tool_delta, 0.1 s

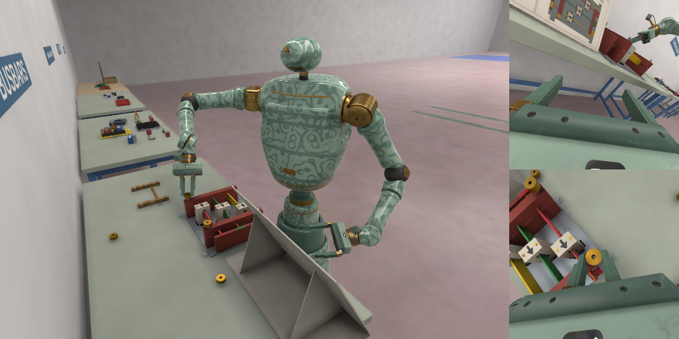R -283 567 979, 1 83 -56, -100 0 -1, 27. L 214 706 842, -100 7 -4, -6 -33 94, 110. Base. Camera 1532, -1 43 90, 100 2 0

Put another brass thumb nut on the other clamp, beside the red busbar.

R496500505500500500473 L500500500 B500500500
